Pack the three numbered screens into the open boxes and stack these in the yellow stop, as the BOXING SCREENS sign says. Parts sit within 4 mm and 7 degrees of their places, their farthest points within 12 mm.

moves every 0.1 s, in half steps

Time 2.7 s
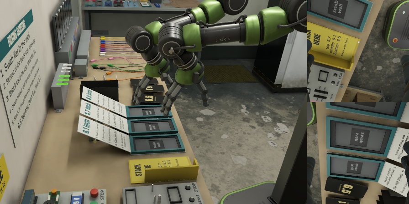C530 R510629488500600500408500462126t500425646i512574647m488574647e569543512 L534618455500600500592500538126t500575645i512426647m488426647e600535442

R503496500t500501500i500499500m500499500 L504498498
R504498496499496501500t500509500i500491500m500491500 L501498493503502503500
R504498487495490503500t500512500i500488500m500488500 L495496482505504507500
R505498480492484506500t500511499i500489499m500489499 L490496472509506511500
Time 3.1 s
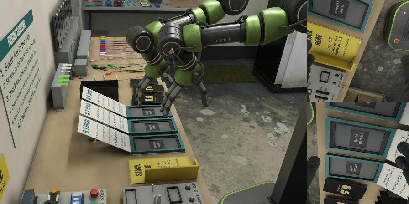C530 R510629487500600499408499460115t500433646i512565647m488565647e570543512 L533618454499600501593500538126t500575645i512426647m488426647e600535441

R504498474490480505500t500510499i500490499m500490499 L487496464511508512500
R504498471489476506500t500511500i500489500m500489500 L484494461512510513500
R505498470490474505500t500512500i500488500m500488500 L482494457513510512500
R505498467489472506500t500512500i500488500m500488500 L482494454514512515500
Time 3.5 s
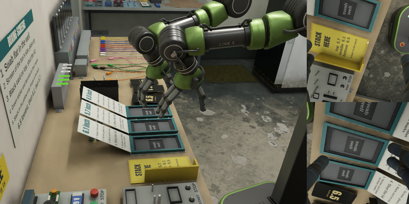C530 R510629482497600493415494448084t500449645i512550647m488550647e572545512 L530618447492599508594505533126t500575645i512426647m488426647e601537437

R507496466488472505500t500512500i500488500m500488500 L483494450514512515500
R507496466488470505500t500512500i500488500m500488500 L483492447515514516500
R508496464488468505500t500512500i500488500m500488500 L484490446515514516500
R509496463488466505500t500512500i500488500m500488500 L484488443514516518500
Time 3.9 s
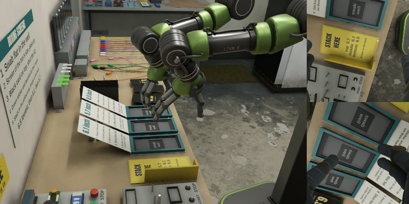C530 R511629477497599485425488435055t500464646i512535647m488535647e574546510 L526617439484597517596511526126t500575645i512426647m488426647e602538432

R511496461489464506500t500512500i500488500m500488500 L487490440514516518500
R512494463489464506500t500512500i500488500m500488500 L488488436514516520500
R515494462489462506500t500512500i500488500m500488500 L489488434514516520500
R515492462488460505500t500511500i500488500m500488500 L492486431514518520500
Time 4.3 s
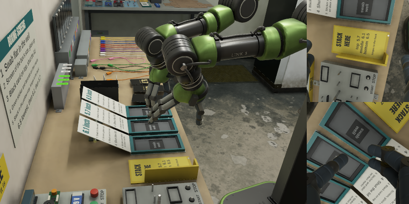C530 R513628470497598479440481422026t500478646i512521647m488521647e577548509 L524615429476593526596520519126t500575645i512426647m488426647e604539426

R518494462489458503500t500508497i500494498m500494498 L496486429513518522500
R518494462489456503500t500503500i500497500m500497500 L499484426513520522500
R521492462490456505500t500507498i500495499m500495499 L503484425510520522500
R522492463490454505500t500515494i500488496m500488496 L506482425510522522500
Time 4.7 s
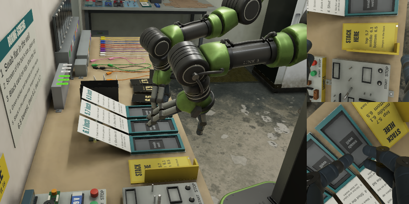C530 R515628465501596473458476413014t500485644i512516646m488516646e580549508 L523613419469589534595529511126t500575645i512426647m488426647e606540419

R525490466492454506500t500502500i500498500m500498500 L508482422510522522500
R527490467493452505500t500506498i500494498m500494498 L513480420510522522500
R527490467493452505500t500491504i500505503m500505503 L517480418508522524500
R527490470495452503500t500493503 L522480418507524522500
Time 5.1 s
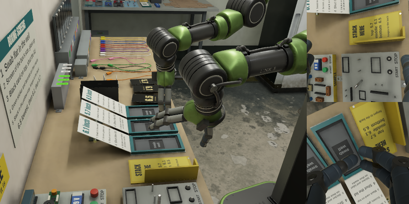C530 R519626459507595470485471405005t500489644i512511646m488511646e583551507 L525610405463582544591542500126t500575645i512426647m488426647e609541412

R528490472495450503500i500505502m500505502 L525480418506524524500
R528490474495450503500 L531480418504526522500
R530490476496448504500 L536482417504526522500
R530490479499448504500 L542480417504526522500
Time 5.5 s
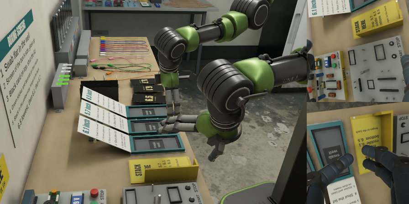C530 R524625454514594470512468406012t500485645i512514647m488514647e587553506 L529607392459575552584553489126t500575645i512426647m488426647e613542406

R531490480499448504500 L545482417501526523500
R532490483500448503500 L549482418501526523500
R530488484502448504500 L552482418500526521500
R528488487503448503500 L559484419498526520500
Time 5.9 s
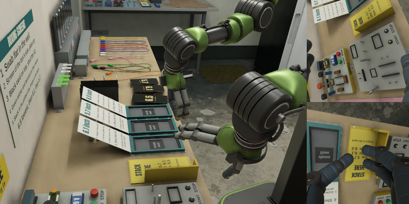C530 R528624451520595475539469413013t500485645i512514647m488514647e591554505 L537604379458570558575563478126t500575645i512426647m488426647e618543400

R528488490504448504500 L562484419498528520500
R528488493504448504500 L568484421497528519500
R527486494504448504500 L569486423497528519500
R525486496506450505500 L575486425495528517500
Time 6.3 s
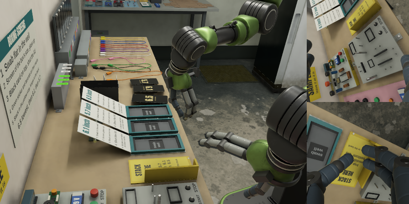C530 R532622450523596483560472425013t500485645i512514647m488514647e594556505 L546602368460567563565569468126t500575645i512426647m488426647e623544394

R524486497509450505500 L577488426494528516500
R521486500509450505500 L580488429494528516500
R520484502510450504500 L583488432492528515500
R517484502512452505500 L587490433494528513500
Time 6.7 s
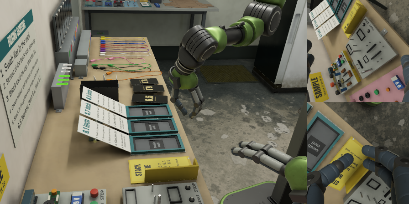C530 R536620450524597494579477444013t500485645i512514647m488514647e598558505 L559601356464565567552573456126t500575645i512426647m488426647e629545390

R519484503512454505500 L588492434492526512500
R516484503513454506500 L589494437492526512500
R514482505513454506500 L592494440491526510500
R512480505513456506500 L592494443492526509500
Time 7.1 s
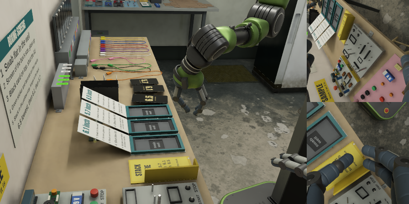C530 R538617450520598509593484467013t500485645i512514647m488514647e601559505 L575600344471566569539574445126t500575645i512426647m488426647e635546386

R510480507513456506500 L592494445491526508500
R509480508515458508500 L592494448491526508500
R507480507515460508500 L592494451491526508500
R506478505515462508500 L591494452492526506500
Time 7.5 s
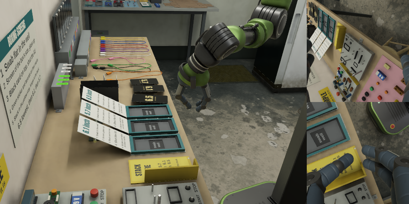C530 R539614451513597520599489489013t500485645i512514647m488514647e604560505 L590599336478568569527573437126t500575645i512426647m488426647e641547383

R505478507516462506500 L591496455492524503500
R503482505513470506500 L575496465493518502500
L547498480496512502500
R502494504 L522498493
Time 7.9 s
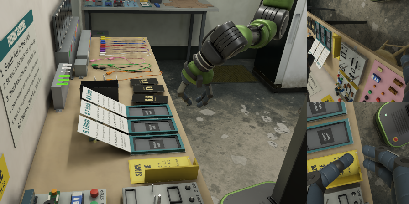C530 R539612452506596528600493503013t500485645i512514647m488514647e606561506 L601599330483570569519571432126t500575645i512426647m488426647e645548382

hold
hold
hold
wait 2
R504498504 L503496505
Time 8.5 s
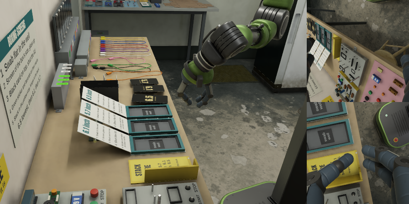C530 R539612452506596528600493504013t500485645i512514647m488514647e606561506 L601599330484570569519571432126t500575645i512426647m488426647e646548381

hold
R503498505
hold
L502496504
hold
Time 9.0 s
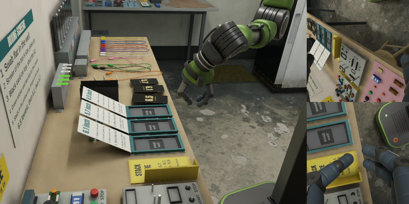C530 R540611452506596528600493504013t500485645i512514647m488514647e607561506 L601599330484570569519571432126t500575645i512426647m488426647e646548382

hold
R500492503504488501500 L525498490496506502500
R499488504509478505500 L548498479493512502500
R499482504513470506500 L569496471492518503500
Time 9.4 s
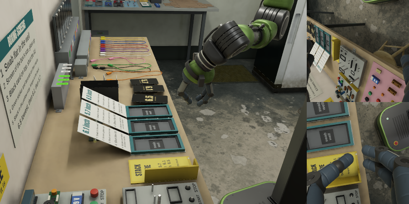C530 R539611452503595531599494510013t500485645i512514647m488514647e607561506 L605599328486572568516570430126t500575645i512426647m488426647e647548382

R499480504515470508500 L579496469492520503500
R500478506515470508500 L580496470493520502500
R500478506515472508500 L576496472492518500500
R499478504515474508500 L572496473493518499500
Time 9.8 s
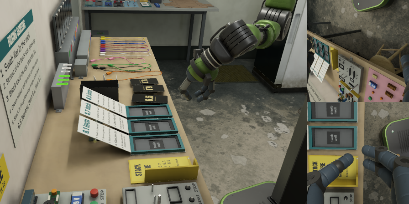C530 R539608453494593537597496524013t500485645i512514647m488514647e609562507 L617599324491574567509567427126t500575645i512426647m488426647e651549381

R499478504513476506500 L570496476493516499500
R499480504513478506500 L566498481493516499500
R500480503510482507500 L560498484496514499500
R500486503507486504500 L542498489
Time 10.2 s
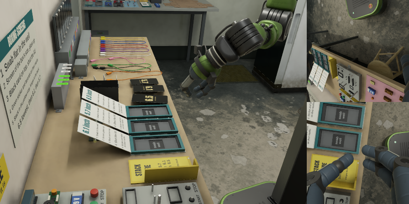C530 R538604453486589543593498536013t500485645i512514647m488514647e611563508 L627599320497576565502565424126t500575645i512426647m488426647e655550380

hold
hold
hold
hold
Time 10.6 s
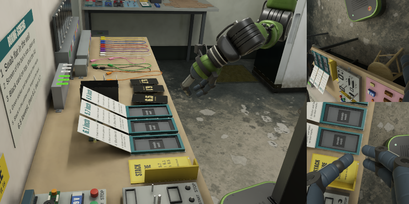C530 R538604453484588544592498539013t500485645i512514647m488514647e611563508 L630599319499576565501565424126t500575645i512426647m488426647e656549380

hold
hold
B502496498
B505488496
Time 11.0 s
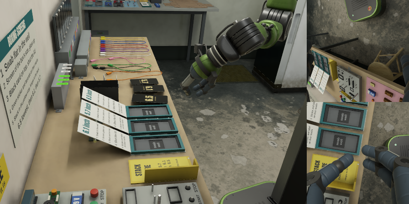C530 R538603454484588544592498539013t500485645i512514647m488514647e611563508 L629599320499576565501565424126t500575645i512426647m488426647e655549380

L500496506 B510478493
B514469490
B517461486
R496500507 B520454483
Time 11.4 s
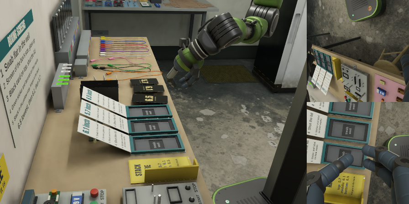C530 R525604469485588544593498536013t500485645i512514647m488514647e602563519 L612599332501576565498565424126t500575645i512426647m488426647e643550390

B523447481
L504498501 B525442480
L504498501499500501500 B526438479
B528436478
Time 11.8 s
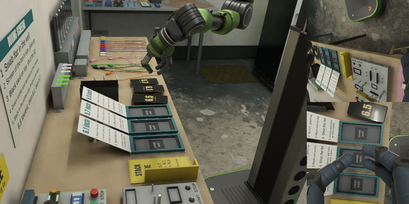C530 R506603496488588545595498530013t500485645i512514647m488514647e585563541 L584599354505576564494564424126t500575645i512426647m488426647e619550409

B529434477
B529434476
L500498503 B528434477
B527437478
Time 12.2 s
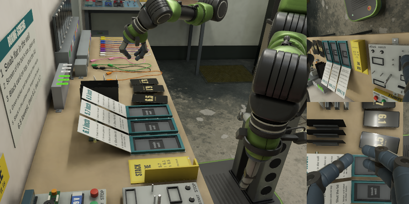C530 R484604528491588546597498524013t500485645i512514647m488514647e567563567 L554599381509577563488564424126t500575645i512426647m488426647e592550434

B525440479
B523446480
L506498500500500500500 B521452483
B518459486
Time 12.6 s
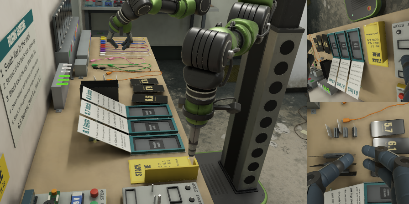C530 R470603555493589546598498518013t500485645i512514647m488514647e554563590 L531598405513577563484564425126t500575645i512426647m488426647e571550456

B515466488
B511475491
B508484494
R504498498501500501500 B504493497
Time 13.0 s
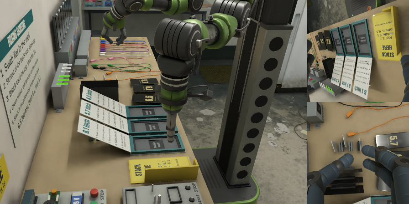C530 R464604567495589546599498516013t500485645i512514647m488514647e548563602 L522598415514577562483564425126t500575645i512426647m488426647e561550467

hold
hold
hold
hold
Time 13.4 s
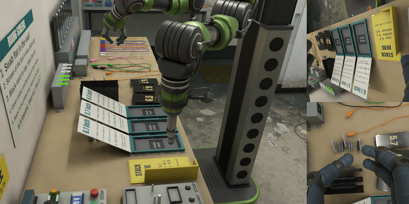C530 R464603566494588547599498516013t500485645i512514647m488514647e547563602 L522599414514577563483564425126t500575645i512426647m488426647e561550467

L498496509
hold
hold
hold
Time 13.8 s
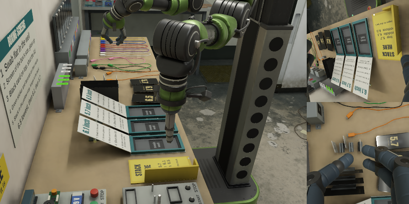C530 R463604567494588547599498516013t500485645i512514647m488514647e547563602 L521599415514577562483564425126t500575645i512426647m488426647e561550468

hold
hold
hold
hold
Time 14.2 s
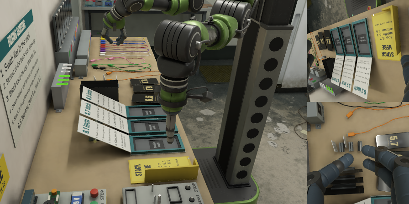C530 R464603566494588547599498516013t500485645i512514647m488514647e547563602 L521599415514577563483564425126t500575645i512426647m488426647e561550468

hold
R503502503 L503500503
R503510503e497510497 L503510503e497510497
R501526501e497526497 L501526501e497524497
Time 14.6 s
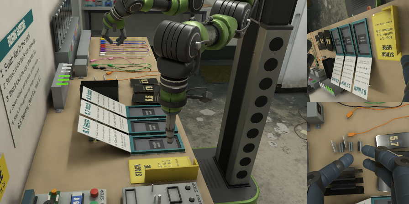C530 R464604566494588547599498516013t500485645i512514647m488514647e547563602 L521599415514577563483564425126t500575645i512426647m488426647e561550468

R501544501e497542497 L501542501e497542497
R501560501e497552497 L501558501e499552499
R501566501e499556499 L501564501e499556499
R503566503e499558499 L502566504e499556499
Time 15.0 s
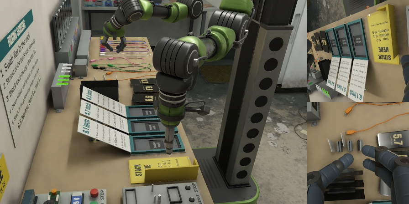C530 R464614566494588547599498516013t500485645i512514647m488514647e547571602 L521609415514577563483564425126t500575645i512426647m488426647e561557468

R503560503e499556499 L503560503e499556499
R503556503e499556499 L503554503e499554499
R500552503e497554497 L503552503e497554497
R500552503e497554497 L501552501e497554497
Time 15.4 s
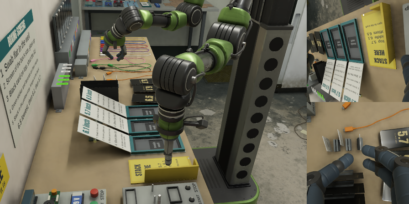C530 R464622566494588547599498516013t500485645i512514647m488514647e547580602 L521617415514577563483564425126t500575645i512426647m488426647e561566468

R500554503e497556497 L500554503e497554497
R501556501e499556499 L500554503e497556497
R501552501e497556497 L502552504e499556499
R503542503e497556497 L503542503e499554499
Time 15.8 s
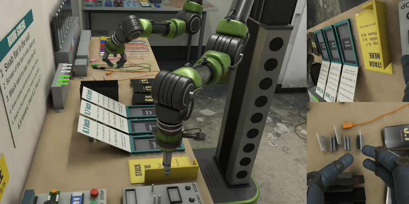C530 R464632566494588547599498516013t500485645i512514647m488514647e547589602 L521627415514577563483564425126t500575645i512426647m488426647e561576468

R503526503e497540497 L503526503e497540497
hold
hold
hold
hold
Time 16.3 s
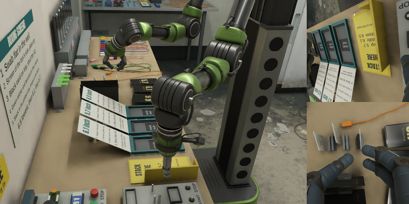C530 R464634566494588547599498516013t500485645i512514647m488514647e547594602 L521630415514577563483564425126t500575645i512426647m488426647e561581468

R500508506
R502516510
R504532520499502501500
R504546528
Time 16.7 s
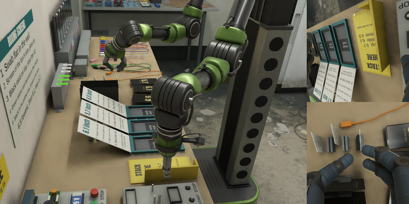C530 R464637568494588547599498515013t500485645i512514647m488514647e548594603 L521630415514577563483564425126t500575645i512426647m488426647e561581468

R506560535500502503500
R506564538500502503500
R505562537
R503554532
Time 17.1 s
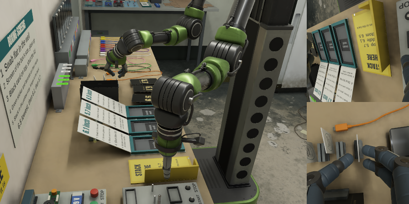C530 R464647573494588547599499514013t500485645i512514647m488514647e550596607 L521630415514577563483564425126t500575645i512426647m488426647e561581468

R500542527
R501534523499500501500
R500524518
R501516514
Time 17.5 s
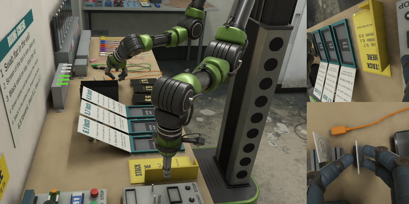C530 R464653577493588546599500514013t500485645i512514647m488514647e552597609 L521630415514577563483564425126t500575645i512426647m488426647e561581468

hold
hold
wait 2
Rt500505500i500495500m500495500
hold
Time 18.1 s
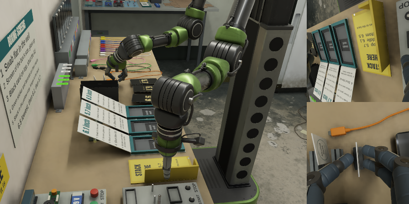C530 R464653577493588546599500514011t500486645i512513647m488513647e552597609 L521630415514577563483564425126t500575645i512426647m488426647e561581468

Rt500505500i500495500m500495500
Rt500505500i500494500m500494500
Rt500505500i500494500m500494500
Rt500502499i500498499m500498499
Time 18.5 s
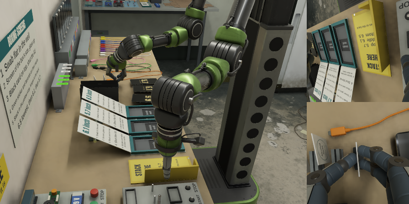C530 R464653577493588546599500514000t500491646i512508647m488508647e552597609 L521630415514577563483564425126t500575645i512426647m488426647e561581468

Rt500504498i500497498m500497498
Rt500508496i500495497m500495497
Rt500508496i500494497m500494497
Rt500508496i500494497m500493497
hold
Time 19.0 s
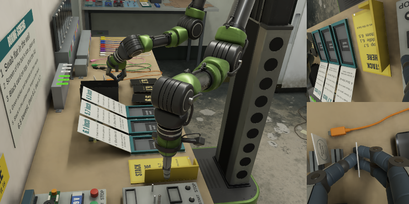C530 R464653577493588546599500514000t500493645i512507646m488507646e552597609 L521630415514577563483564425126t500575645i512426647m488426647e561581468

hold
R501492501t500507497
R501480501
R501466501
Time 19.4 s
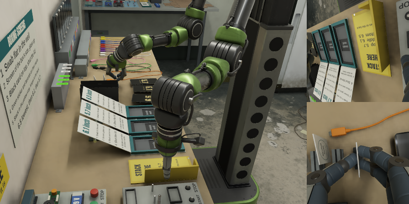C530 R464653577493588546599500514000t500493645i512507646m488507646e552597609 L521630415514577563483564425126t500575645i512426647m488426647e561581468

R503454503
R506446500492504500500
R511442499480510501500
R519442493469518502500
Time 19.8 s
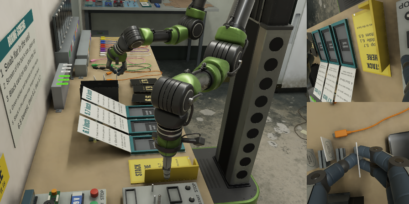C530 R465644577494591541599501511000t500493645i512507646m488507646e553597610 L521630415514577563483564425126t500575645i512426647m488426647e561581468

R529446486459526501500
R541454472449532500500
R556466456440538498500
R570478439432546495500
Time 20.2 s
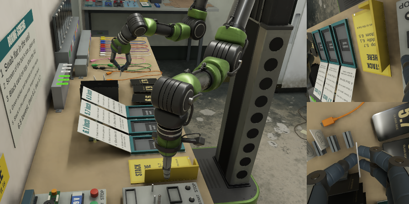C530 R470638572499598519600502496000t500493645i512507646m488507646e556598613 L521630415514577563483564425126t500575645i512426647m488426647e561581468

R579486423427552491500
R583492410426558487500
R581498401424562483500
R573504394425566479500
